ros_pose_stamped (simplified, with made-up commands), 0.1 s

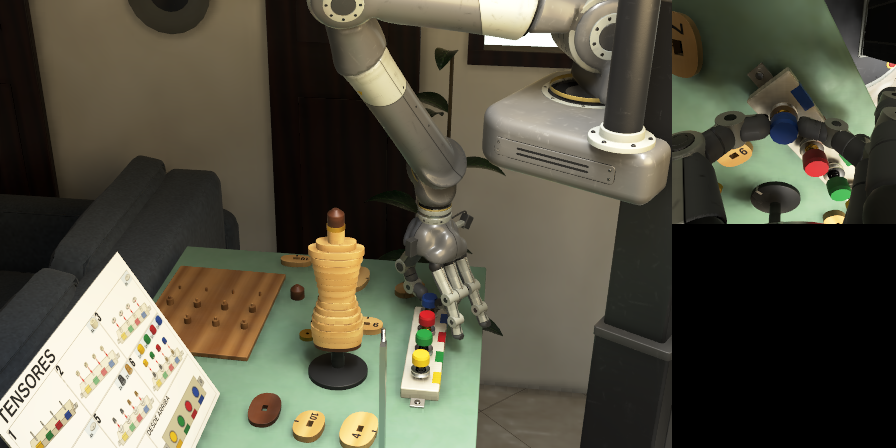R 296 63 53, 0 0 -100, -98 18 0, 24, tips 0 -25 157, 30 103 173, 0 22 160, -30 94 176. Base. Camera -519 1336 981, 56 -69 -45, -78 -63 -1
pose: {position: {x: 0.2956, y: 0.0627, z: 0.0533}, orientation: {x: -0.641, y: 0.768, z: 0.002, w: 0.000}}
gripper: {position: 0.0240}
thumb: {thumb_x: 0.0000, thumb_y: -0.0249, thumb_z: 0.1570}
index: {index_x: 0.0303, index_y: 0.1033, index_z: 0.1733}
middle: {middle_x: 0.0000, middle_y: 0.0224, middle_z: 0.1596}
ring: {ring_x: -0.0303, ring_y: 0.0944, ring_z: 0.1763}
base: {forward: 0.0000, left: 0.0000, turn_left: 0.000}

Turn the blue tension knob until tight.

pose: {position: {x: 0.2956, y: 0.0630, z: 0.0530}, orientation: {x: -0.638, y: 0.770, z: 0.001, w: 0.000}}
gripper: {position: 0.0288}
thumb: {thumb_x: 0.0000, thumb_y: -0.0283, thumb_z: 0.1570}
index: {index_x: 0.0303, index_y: 0.1055, index_z: 0.1720}
middle: {middle_x: 0.0000, middle_y: 0.0254, middle_z: 0.1590}
ring: {ring_x: -0.0303, ring_y: 0.0950, ring_z: 0.1765}
base: {forward: -0.0002, left: 0.0001, turn_left: 0.000}
